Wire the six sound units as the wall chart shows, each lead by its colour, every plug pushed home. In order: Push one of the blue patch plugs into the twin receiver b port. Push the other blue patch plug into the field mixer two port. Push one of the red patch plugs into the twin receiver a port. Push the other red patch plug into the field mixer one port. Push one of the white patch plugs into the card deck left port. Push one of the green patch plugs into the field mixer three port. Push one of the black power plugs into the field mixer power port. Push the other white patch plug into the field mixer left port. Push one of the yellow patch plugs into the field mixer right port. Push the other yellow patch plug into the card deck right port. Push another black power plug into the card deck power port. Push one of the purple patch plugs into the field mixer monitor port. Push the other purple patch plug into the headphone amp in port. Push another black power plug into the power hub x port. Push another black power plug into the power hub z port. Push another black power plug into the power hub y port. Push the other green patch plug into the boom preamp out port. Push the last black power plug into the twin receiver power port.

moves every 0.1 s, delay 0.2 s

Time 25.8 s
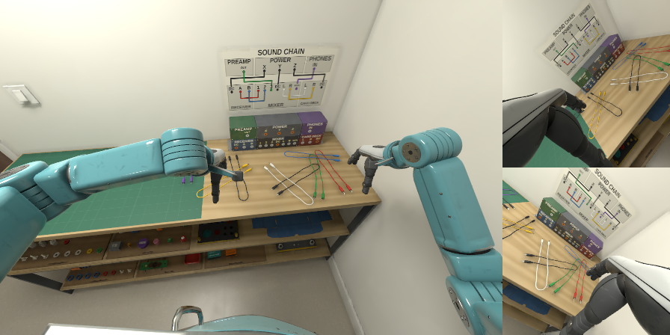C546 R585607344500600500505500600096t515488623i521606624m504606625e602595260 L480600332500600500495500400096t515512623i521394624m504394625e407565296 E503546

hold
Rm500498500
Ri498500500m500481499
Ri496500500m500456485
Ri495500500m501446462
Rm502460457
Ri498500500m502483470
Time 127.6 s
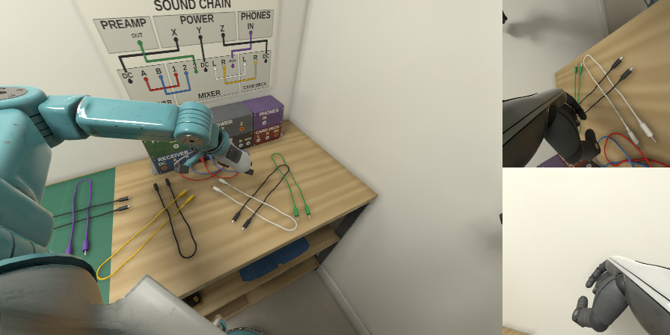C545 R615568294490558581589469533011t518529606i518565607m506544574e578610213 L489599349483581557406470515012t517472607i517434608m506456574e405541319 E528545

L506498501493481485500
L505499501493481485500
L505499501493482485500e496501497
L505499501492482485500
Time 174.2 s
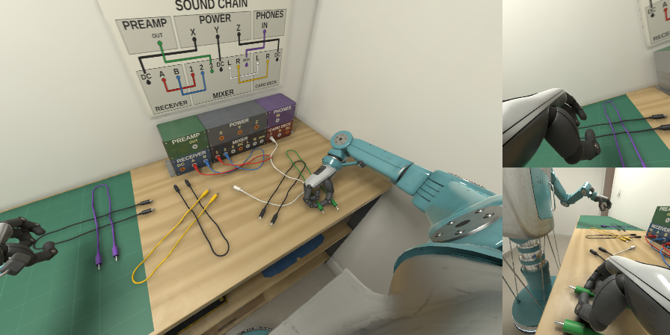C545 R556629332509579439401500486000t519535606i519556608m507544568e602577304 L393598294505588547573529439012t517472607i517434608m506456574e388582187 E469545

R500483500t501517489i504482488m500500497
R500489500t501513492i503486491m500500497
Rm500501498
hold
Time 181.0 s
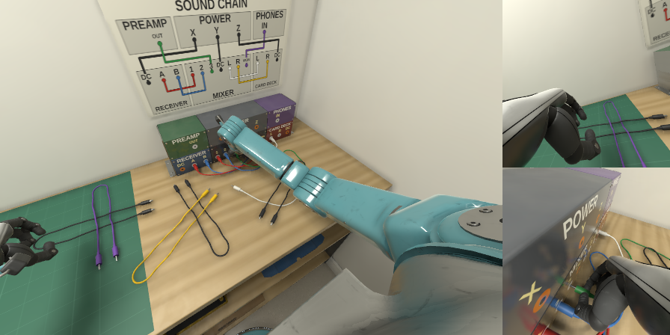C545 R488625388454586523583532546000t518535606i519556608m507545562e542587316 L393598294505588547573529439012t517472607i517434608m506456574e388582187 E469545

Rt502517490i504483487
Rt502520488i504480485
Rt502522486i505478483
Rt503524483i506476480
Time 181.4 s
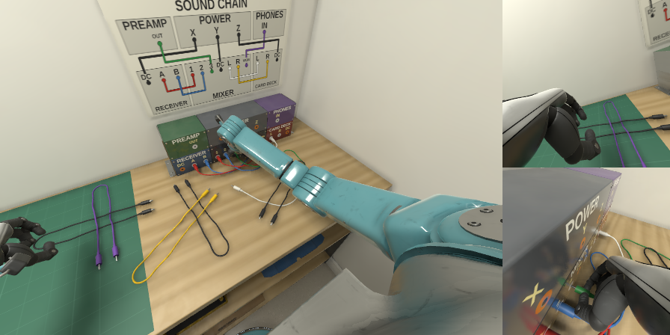C545 R487624388454586523583532546000t518535606i519556608m507545562e541587316 L393598294505588547573529439012t517472607i517434608m506456574e388582187 E469545

R499499501t504527481i507475477
R498499503499503500500
R497498504498505499500
R496498505498506499500
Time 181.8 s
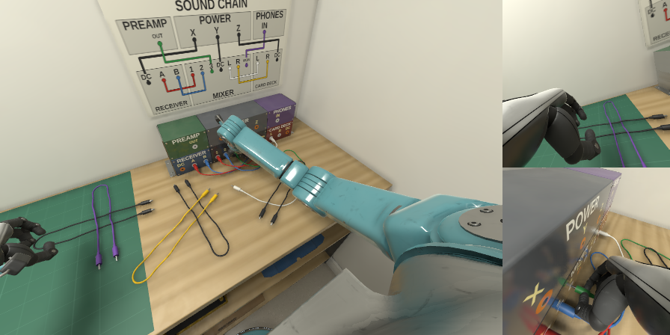C545 R487624388454586523583532545000t518535606i519556608m507545562e541587316 L393598294505588547573529439012t517472607i517434608m506456574e388582187 E469545

R496499504499505499500
R497499505
R496499506
R496499507
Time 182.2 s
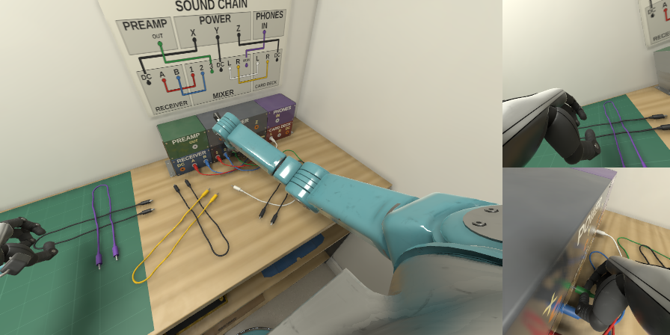C545 R486624389457587524587532538000t518536606i519556608m507545562e537585318 L393598294505588547573529439012t517472607i517434608m506456574e388582187 E469545

R495499507
R495498508
R495498507
hold
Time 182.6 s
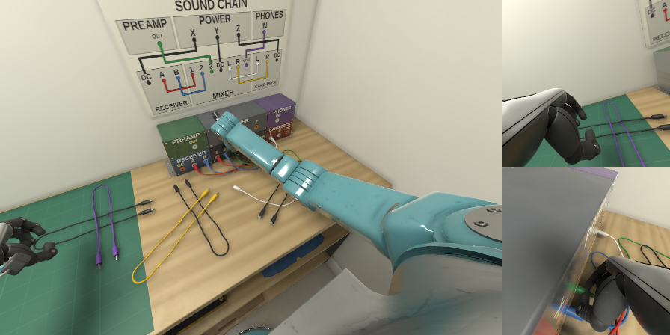C545 R485624391457587525587532538000t517536606i519556608m507545562e535583318 L393598294505588547573529439012t517472607i517434608m506456574e388582187 E469545

R496498505t505526480i506474478
R498499503
R500499501
R500499500
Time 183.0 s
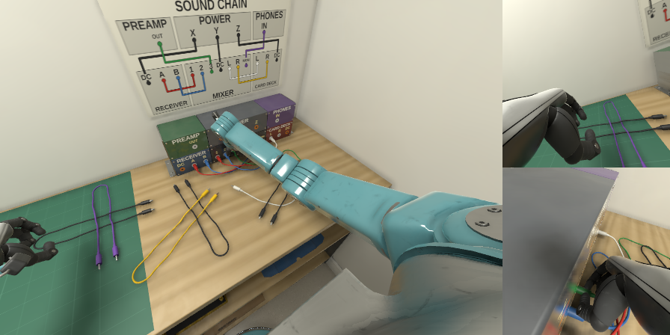C545 R485624391458587524587532537000t516536606i519556608m507545562e534583318 L393598294505588547573529439012t517472607i517434608m506456574e388582187 E469545

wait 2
Rt504521486i505479485
Rt501508496i501492496
R500496500t500499500i501500500
R499492501i501500500
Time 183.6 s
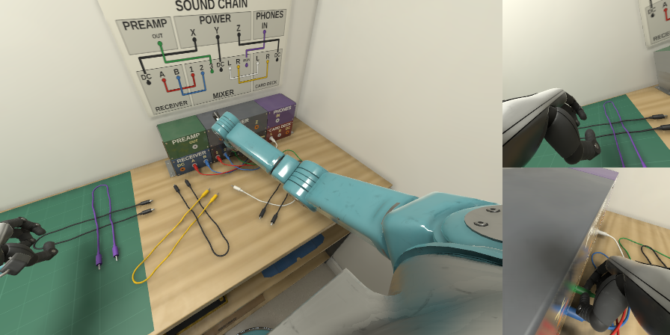C545 R486624391457587525587532538000t517536606i519556608m507545562e535584318 L393598294505588547573529439012t517472607i517434608m506456574e388582187 E469545

R499486501i500500499
R499480500t500498500i500500499
R500475499t500495500i499504499m500500501
R501475499499500500500t500492500i499508499m500499505e503491507
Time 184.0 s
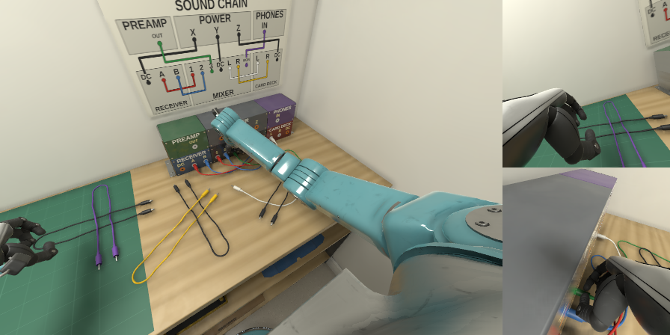C545 R486620391457587525587532538001t517535606i519558608m507545562e535583318 L393598294505588547573529439012t517472607i517434608m506456574e388582187 E469545

R504483494499499500500t501494501m500498507
R507493488500497500500t501497500i499504500m500498507
R510499484501492500500m500500506
R512499482502486499500m500501505
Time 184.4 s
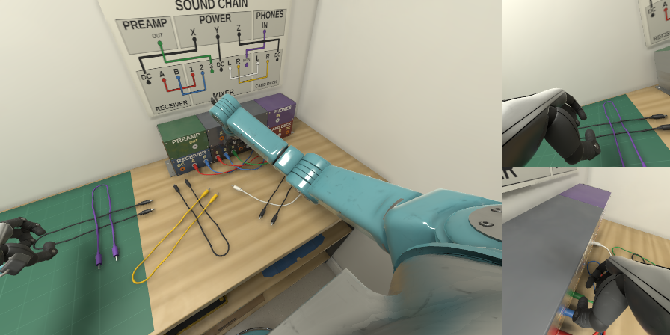C545 R487611389457587524586532539011t517528606i518565607m507543568e537580320 L393598294505588547573529439012t517472607i517434608m506456574e389582187 E469545

R514499479504481499500
R516499476504477499500
R516499475504475499500
R515499476505474499500
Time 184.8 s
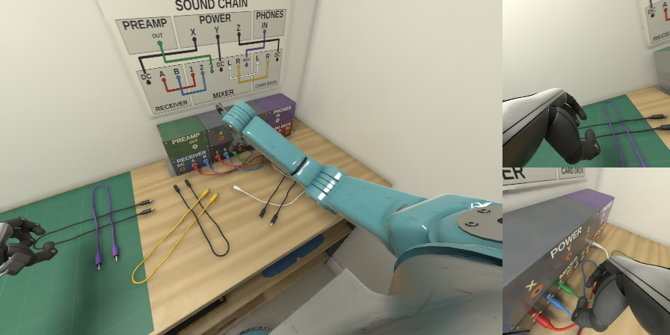C545 R492611380453586518576529559012t518528606i517566608m507543574e549587318 L393598294505588547573529439012t517472607i517434608m506456574e388582187 E469545

R515500477505474500500e547501490
R515500477504474501500
R515500477504474502500
R514501478504474502500
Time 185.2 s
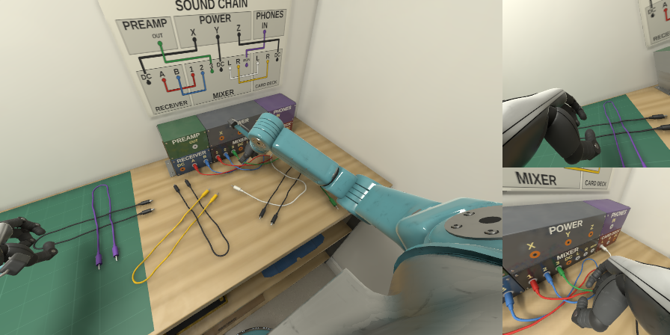C545 R499610369449586505548523585012t518528606i517566608m507544574e568591313 L393598294505588547573529439012t517472607i517434608m506456574e388582187 E469545

R514501479504474502500
R514501479504474502500
R514501478503474503500
R513501478503474504500
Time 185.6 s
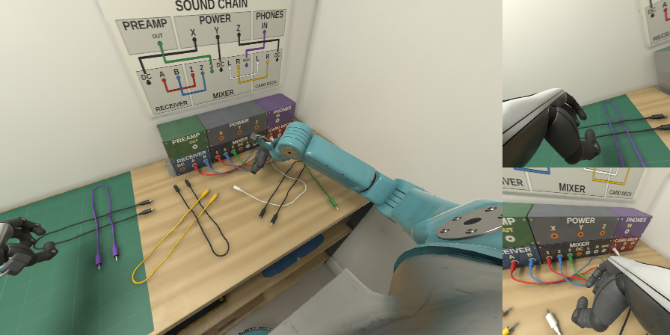C545 R504611359448585491511517598012t518528606i517566608m507544574e588587307 L393599294505588547573529439012t517472607i517434608m506456574e388582187 E469545

R513502479503475504500
R513502479503475504500
R514503480502474504500
R514503480502474505500
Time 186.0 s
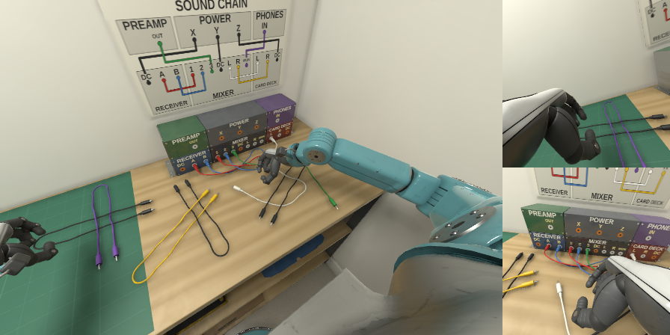C545 R510611348451583475472512595012t518528606i517566608m507544574e603578302 L393599294505588547573529439012t517472607i517434608m506456574e388582187 E469545

R513504480501474505500
R513505480501474505500
R513505480500474505500
R512506480500475505500
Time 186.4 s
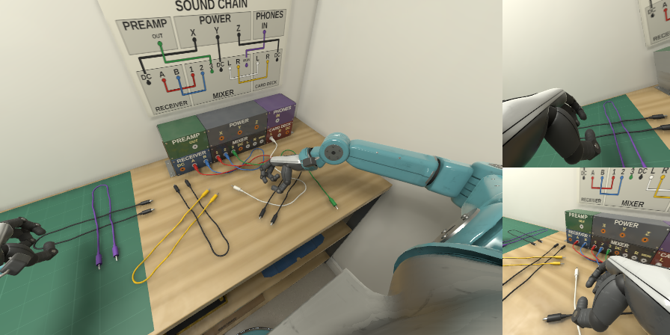C545 R516613339458581460438506578012t518528606i517566608m507544574e612567300 L393599294505588547573529439012t517472607i517434608m506456574e388582187 E469545

R510506482500478505500
R508507485500483503500
R506508489500491501500
R505509492
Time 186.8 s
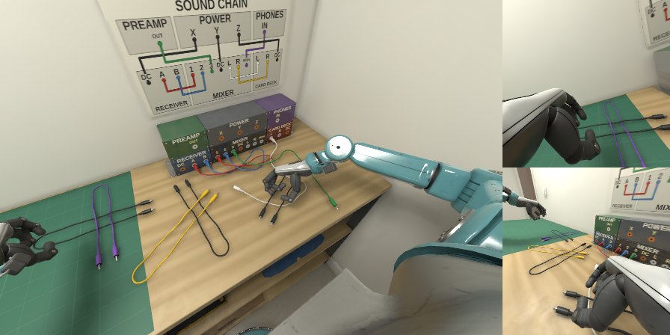C545 R521615331467579449417501555012t518528606i517566608m507544574e612569298 L393599294505588547573529439012t517472607i517434608m506456574e388582187 E469545

R503506495
R501503498
hold
R500501500
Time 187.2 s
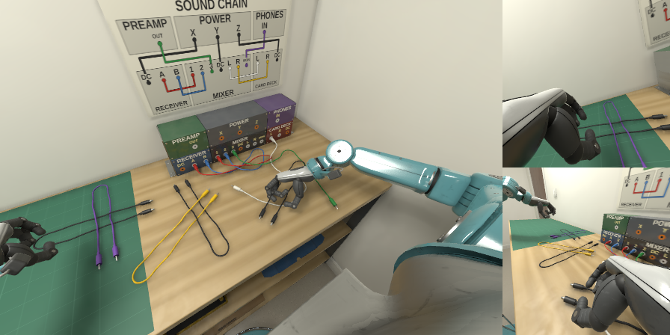C545 R523618327470579446413500549012t518528606i517566608m507544574e612570296 L393598294505588547573529439012t517472607i517434608m506456574e388582187 E469545

hold
hold
R498501493
R497502486
R496507482500501500500
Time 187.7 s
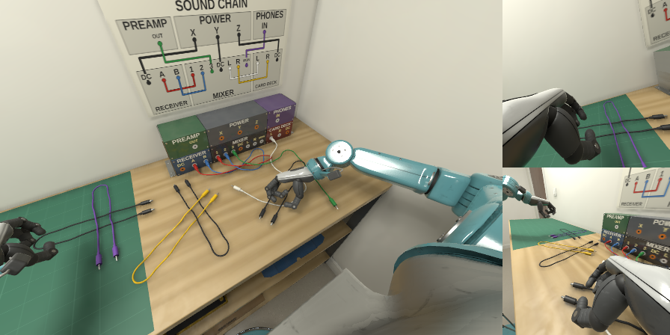C545 R523618327470579446413500549012t518528606i517566608m507544574e612570296 L393599294505588547573529439012t517472607i517434608m506456574e388582187 E469545

R495512481500502500500
R497514486
R499515494
R500514499
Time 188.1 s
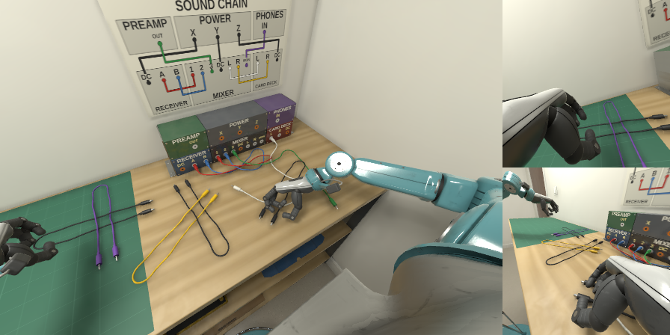C545 R521622320469579447413500550012t518528606i517566608m507544574e614570294 L393599294505588547573529439012t517472607i517434608m506456574e388582187 E469545

R500512501
R501509501
R501507501
R501506501
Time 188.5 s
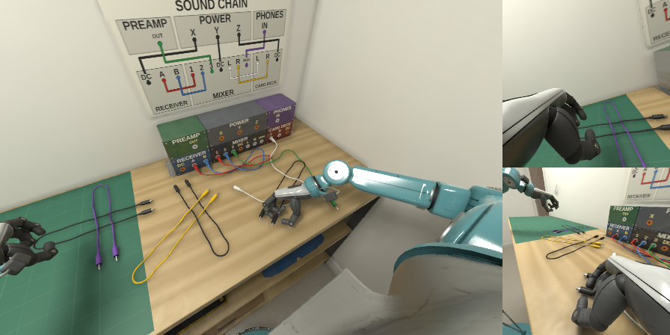C545 R521627319469579447413500550012t518528606i517566608m507544574e613573292 L393599294505588547573529439012t517472607i517434608m506456574e388582187 E469545

R500505500
Rm499500501
Rm499500502
Rt500505500i501495500
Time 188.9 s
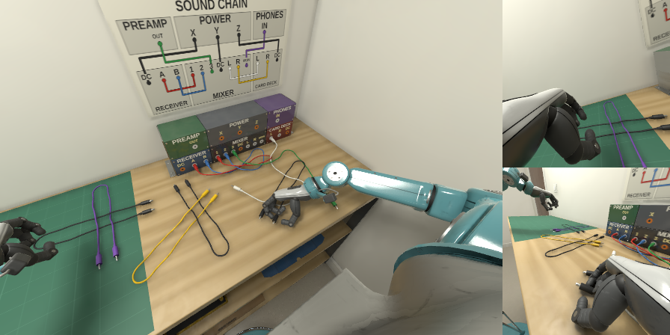C545 R521629320469579447413499550012t518528606i517566608m507543573e612575292 L393599294505588547573529439012t517472607i517434608m506456574e388582187 E469545

hold
Ri500498500
Ri499502500
hold
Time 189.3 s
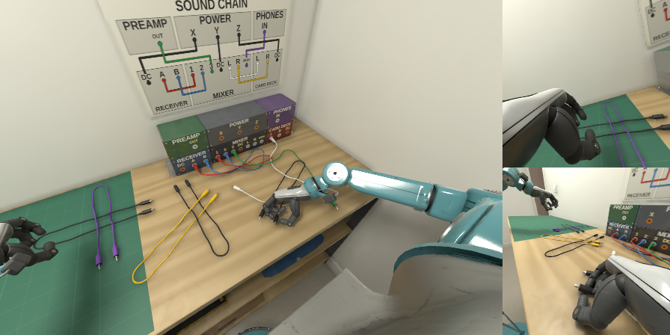C545 R521629320469579447414499550006t518531606i518563608m506543573e612575292 L393599294505588547573529439012t517472607i517434608m506456574e388582187 E469545

Rt500502500
Rt500503500
hold
Rt500502500
hold
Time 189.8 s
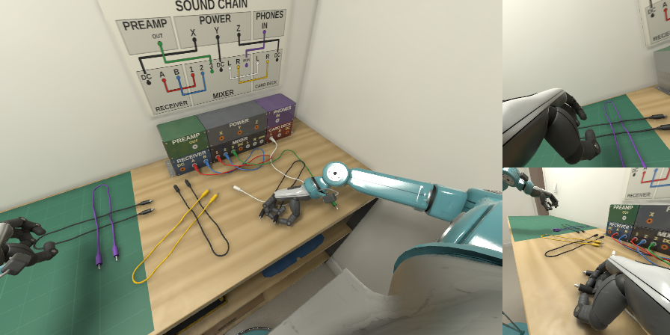C545 R521629320469579447413499550004t518535606i518564607m506543573e612575292 L393599294505588547573529439012t517472607i517434608m506456574e388582187 E469545

hold
Rt500501500
hold
Rt500498500
Rt501507495i502490495m500500499
Rt502518488i504480489m501500497
Rt504525482i506476483m501500497
Rt503523484i505478485m500500497
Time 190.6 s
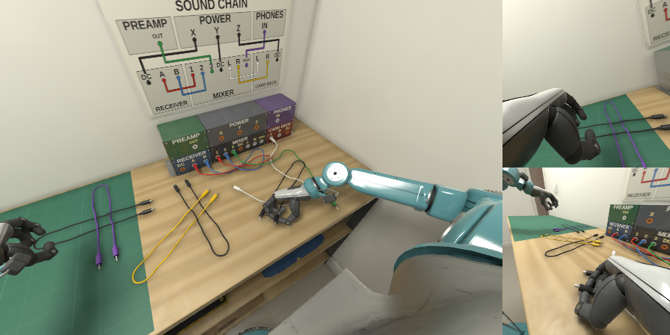C545 R521629320469579447413500550000t518538604i518561606m506543572e612575292 L393599294505588547573529439012t517472607i517434608m506456574e388582187 E469545

R501499500t503524484i505478486m500500497
R500496500m500500497
R500491500t503522485i505479487m500500497
R500487500t502518487i504481489m500500497
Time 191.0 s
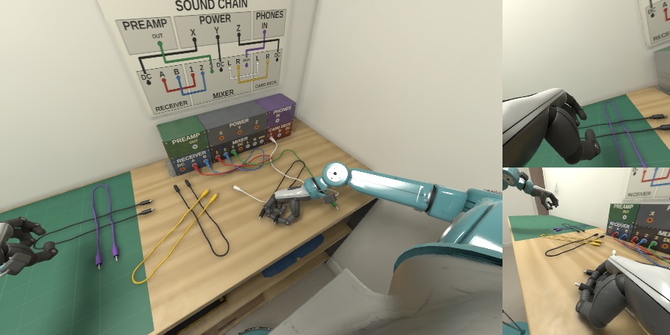C545 R521629319469579447413500550000t519540604i518560606m506543568e612575292 L393598294505588547573529439012t517472607i517434608m506456574e388582187 E469545

R500485500t502515490i503484491m500500497
R500483500t501511493i502488494m500500497
R500486500t501509495i502490495m500501498e504487505
R500493500
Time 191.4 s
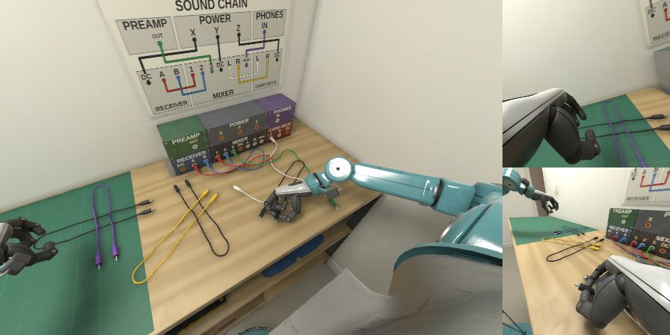C545 R521624319469579447413500550000t519539605i519560607m507543564e614572293 L393598294505588547573529439012t517472607i517434608m506456574e388582187 E469545

hold
hold
hold
R499497502500503500500
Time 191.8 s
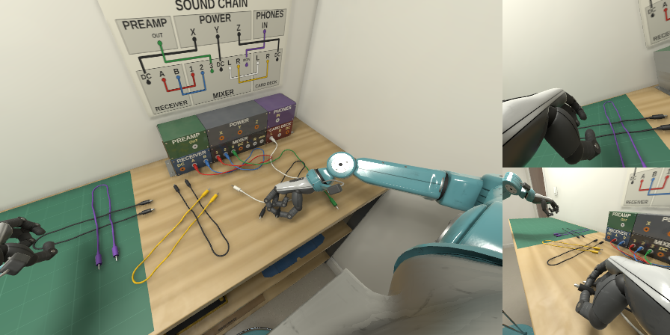C545 R521620319469579447413500550000t518539605i520560607m507544562e615568294 L393598294505588547573529439012t517472607i517434608m506456574e388582187 E469545

R498494505499506499500
R497494508499510498500
R497495511500515497500
R496496515499520497500
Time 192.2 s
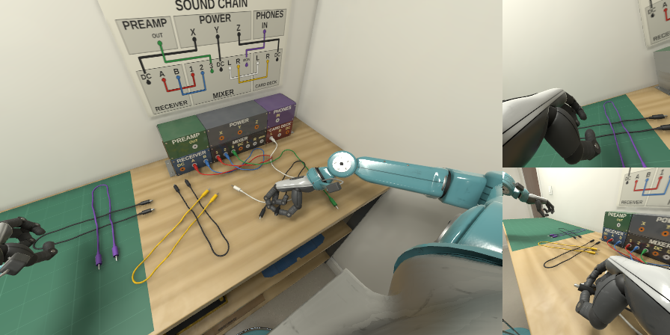C545 R521619321467579448417501555000t518539605i520560607m507544562e615566294 L393598294505588547573529439012t517472607i517434608m506456574e388582187 E469545

R494496519499524496500
R492496520498525496500t501510494m500501500
R491496521498526497500t502513492i501487492e496518496
R492498523498527497500t502515490i502484490
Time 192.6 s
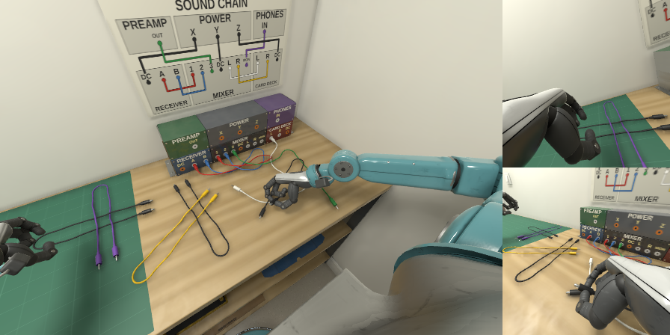C545 R518617328457580459438506578000t518539605i520560607m506544562e617559297 L393598294505588547573529439012t517472607i517434608m506456574e388582187 E469545

R493498525498527497500t503518488i504482488
R492499524497526497500t503520486i505480486
R491500524496526497500t503522484i505478485
R491500525496526498500t503523483i505478484
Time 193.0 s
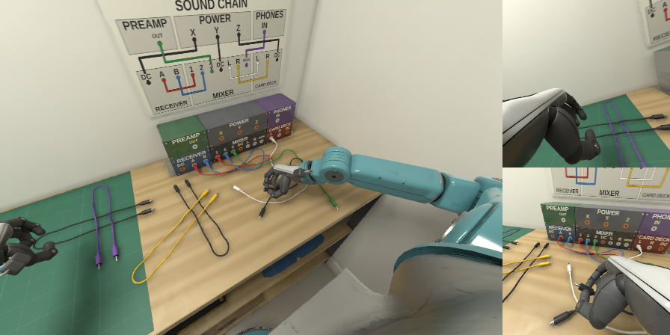C545 R515616337448581472467511594000t519539604i518560606m506545562e613570295 L393598294505588547573529439012t517472607i517434608m506456574e388582187 E469545

R491501525496526498500t503524482i506476483
R490501525496526498500t503524483
R490501525496526498500
R490502526496525499500
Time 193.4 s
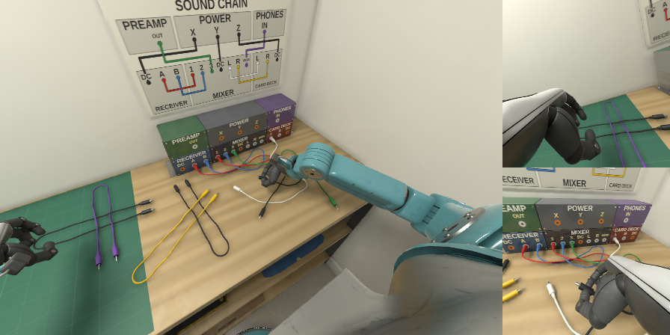C545 R511617350443582491510519598000t519540604i518559606m506545562e601586296 L393598294505588547573529439012t517472607i517434608m506456574e388582187 E469545

R489503526496525499500
R489503526496525500500
R489503527496525500500
R488504528496525500500
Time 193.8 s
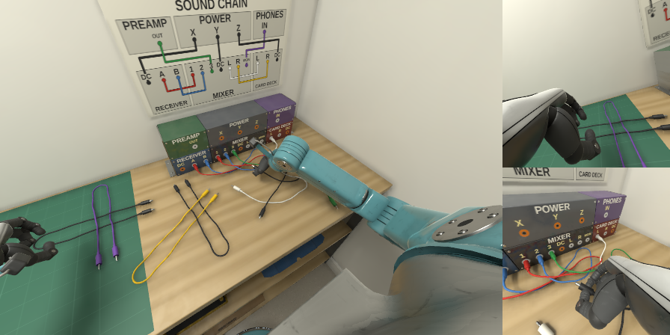C545 R507617361443582505542524588000t519540604i518559606m506545562e584595301 L393598294505588547573529439012t517472607i517434608m506456574e388582187 E469545

R487505529496525501500
R487506530497525501500e457495514
R487507530497523501500e459491514
R487508529498517501500e464489512
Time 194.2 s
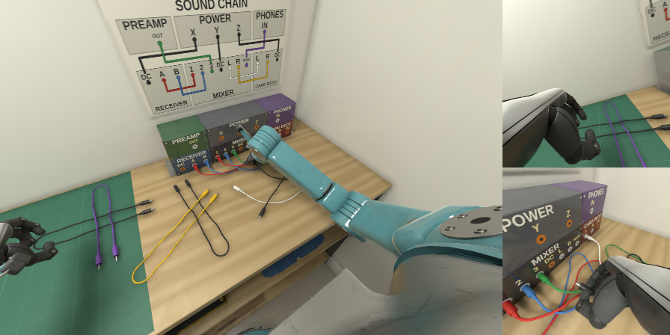C545 R501619375448582522574530561000t519540604i518559607m506545562e564598306 L393598294505588547573529439012t517472607i517434608m506456574e388582187 E469545

R488509526499511501500e472489510
R491508520500506501500
R493508514
R496505509
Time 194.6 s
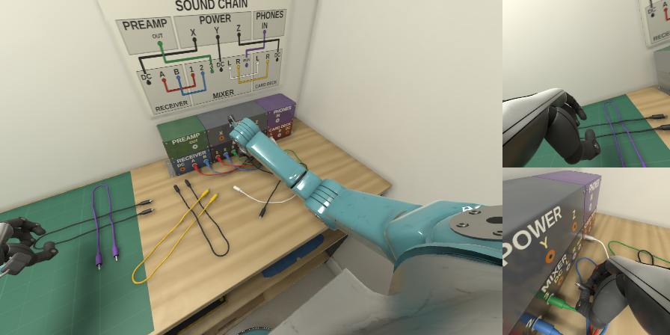C545 R496623387453583531585533541000t519540604i518559607m506545562e549593312 L393599294505588547573529439012t517472607i517434608m506456574e389582187 E469545

R498503505t502521486i505478485
R499502502t501518489i504481488m500501498
Rt501514492i503484491
Rt500510495i502488494
